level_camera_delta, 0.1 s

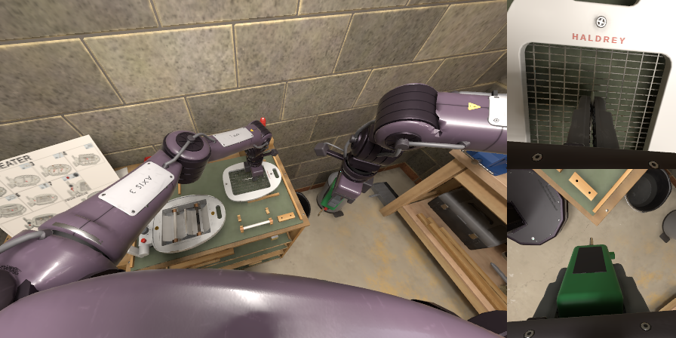R 230 449 230, 0 100 1, 48 -1 88, 42. L 4 697 453, 0 100 0, 25 0 -97, 3. Base. Head 5 54. Camera 741, 0 81 58, 100 0 0

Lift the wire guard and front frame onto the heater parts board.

R501499500500500500489 L500511500500500500497
